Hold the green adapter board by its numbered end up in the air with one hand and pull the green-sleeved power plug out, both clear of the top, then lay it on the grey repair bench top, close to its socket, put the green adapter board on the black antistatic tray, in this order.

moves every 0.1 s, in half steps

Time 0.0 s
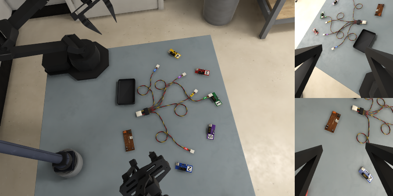C563 R478690288483580558578474558066 L451658399555570455418534453066

R502480505504500497474 L503494499501500498480
R509478509505504498500 L516492500507510495500
R520476518505512498500 L535492499516524491500
R531470526507520499500 L564490496529544484500
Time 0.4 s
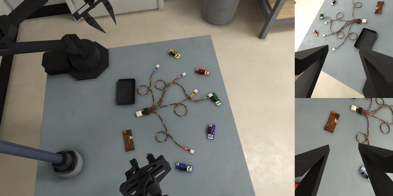C563 R478690288484580558579475556045 L452658399554571454417535457047

R543462535507526499500 L589490492542562477500
R550456538509530500500 L614494487550578470500
R555450541512534500500 L633500482554586468500
R562448545513540500500 L645508477553592465500
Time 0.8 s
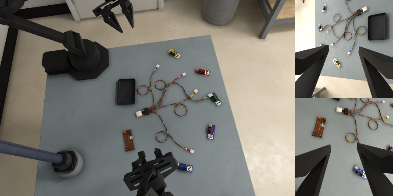C563 R484687293492578562587476543040 L467659398544576452414551503046

R569446549515544501500 L652516472553594465500
R575444550517546502500 L653526465551596464500
R577444551520546502500 L657534458550596463500
R578446549521544503500 L657544447545598463500
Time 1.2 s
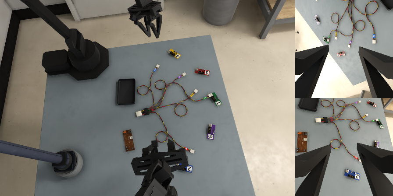C563 R496681301507574567596477515040 L493666392531584455447555565046

R576450548523542504500 L657550438543600462500
R573454546525540504500 L652556430541600463500
R572456544525538504500 L648562426541598463500
R567458541525536504500 L640568419538598464500
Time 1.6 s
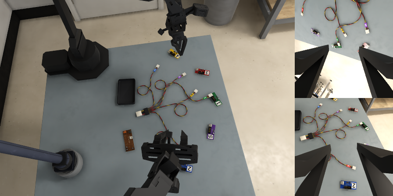C563 R506678308519567571598482491040 L516678381522589460502540591046

R564460537526532503500 L633572415534596466500
R559462534526528503500 L622574414532594467500
R555462532524526502500 L609572414529590468500
R551462528523524504500 L594564419525582470500
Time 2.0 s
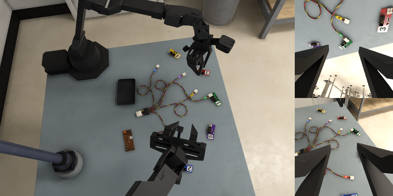C563 R514677313528561575596488474040 L534693369517593466555520581046

R547464526521522503500 L582556424522574473500
R542464523521520503500 L571546432518564476500
R540466522521518500500 L560538440516556479500
R535466519519514499500 L551528448512548482500
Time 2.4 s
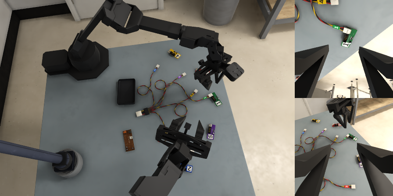C563 R519676316533555576593494464040 L544704359514594471581506558046

R533466515516512500500 L542518457510540482500
R527466513514510499500 L531506469506528485500
R521466507 L520492479
hold
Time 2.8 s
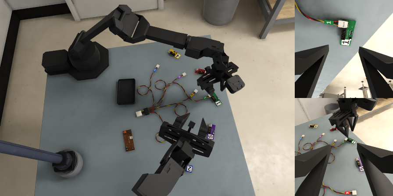C563 R521676318536553577592497460040 L548709355514595472589500546046

hold
L512476491498504495494
L519490481495506493500
L525506470490510492500
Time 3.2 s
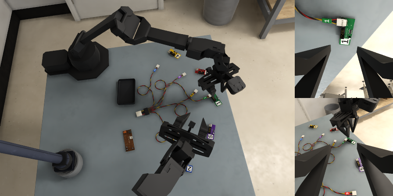C563 R521676318536553577592496460040 L549710354514595472590500545040

L528520465489512492500
L530524466
L527522471493506492500
L521516478
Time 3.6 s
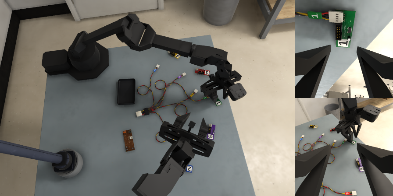C563 R521676318536553577591496460040 L552717351513594468591501540040

L512512482497504494500
L507506488497502496500
L503498490
hold
hold
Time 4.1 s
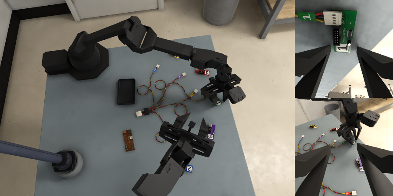C563 R521675318536553577591496460040 L552722350513594468592501540040

L503490490497502496461
hold
hold
hold
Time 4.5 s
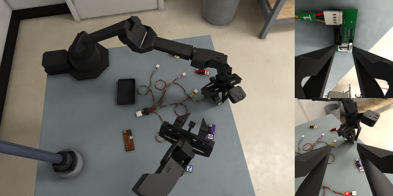C563 R521675318536553577591496460040 L553722350514594468592500540026

hold
hold
L500482488
L501444485495496497500
L503404481491490495500
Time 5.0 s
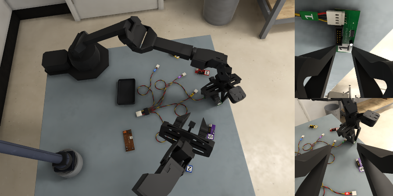C563 R521675318536553577591496460040 L552722350513594468592501540024

L500386475485478499500
R510472503 L496376470481470501500
R509484512505500496500 L491376463478464502500
R509500521 L487388457477462504500
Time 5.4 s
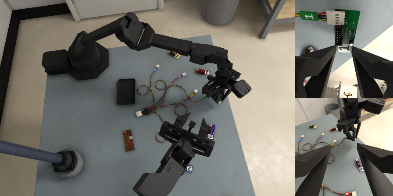C563 R522676318536553577591496460040 L551713348513592464584509554024

R512512527 L480402453477462505500
R514520533504500497500 L478410449476462507500
R513522534502498496500 L478416452477462508500
R515522535 L480422457477462508500
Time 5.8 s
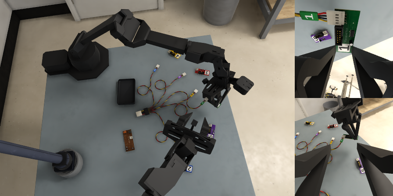C563 R524685322536554576591496460040 L547706341514589457566524571024

R515522535 L483430464478464506500
R515522535504500497500 L489434471479466505500
R513516534 L496440482483470502500
R511508531 L501444489484474500500
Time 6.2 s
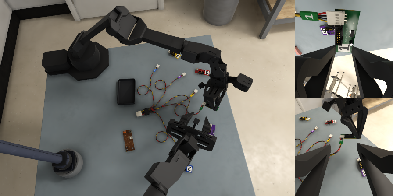C563 R527693326535556575591496460040 L545703338516587453549534580024

R507494524 L503446495488482498500
hold
hold
hold
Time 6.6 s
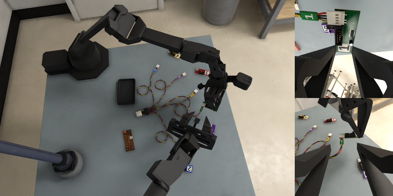C563 R527696327535556575591496460040 L545703337517586452544537582024

R504478525505500496488
R509490537
R509498546504500497500
R507500545
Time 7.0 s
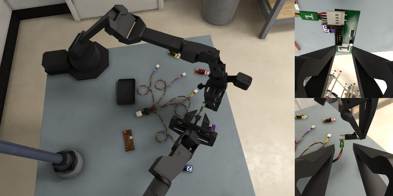C563 R529699331536556575591497459028 L545703337517586452544537582024

R507494541
R509490534
R509486530
R509480525
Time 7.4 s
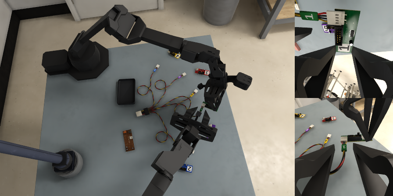C563 R530703335535556575591496459028 L545703337517586452544537582024

R506476519
hold
hold
hold
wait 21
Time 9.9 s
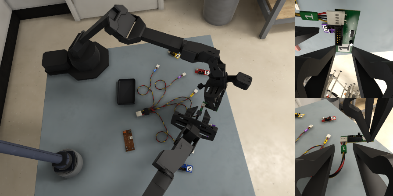C563 R531704336535556575591496459028 L545703337517586452544537582024

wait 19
R500466509505500496472
hold
hold
hold
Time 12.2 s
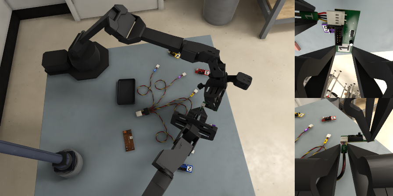C563 R531704336536557574591496459008 L545703337517586452544537582024

hold
hold
R502456505 L508450502496498491500
R505440496509500496500 L514452512499498490500
R505430487510500494500 L519454524501496489500
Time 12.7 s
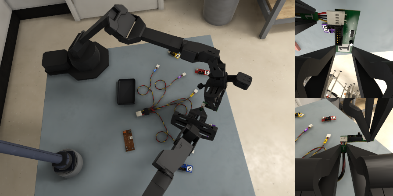C563 R531704336535557574591496460007 L544703337516586452544537582024

R503426481 L525456534502496488500
R505424478 L532458549506494485500
R508422477 L541460566506492485500
R511422476 L548462583509490484500
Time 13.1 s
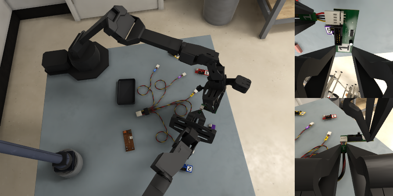C563 R529704333535557575592496460007 L543703335516586452546536581024

R511420476508504493500 L555464599510488485500
R514422478 L559464605511488483500
R515428485 L544460574
hold
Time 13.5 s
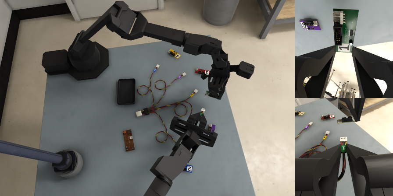C563 R530702330536557574591496459007 L550704350521589459541529586024

hold
hold
R507434499
R506442501506500497500
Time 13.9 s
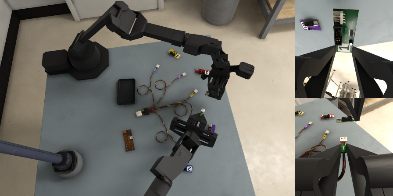C563 R530702330536557574591496459007 L550704349521589459542529586024

R506464501496496503500
R506488501484490509500
R508512498474488513500
R507536492468486517500
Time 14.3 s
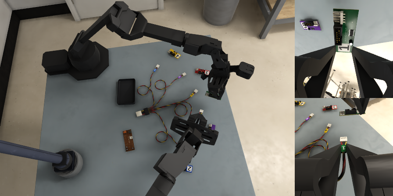C563 R529706330527568568594498465007 L550704349521589459542529586024

R506536489469486515500
R505532491474488513500
R504530493485492507500
R506528497494496503500
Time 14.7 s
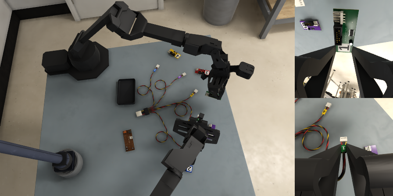C563 R528715328517579559596501472007 L550704349521589459542529586024

R507522499
R507516499
hold
R508488502
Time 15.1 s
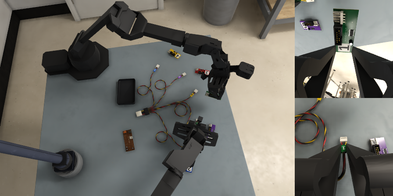C563 R528721328515580557596501472007 L550704349521589459542529586024

hold
hold
R508480502504500497521
hold
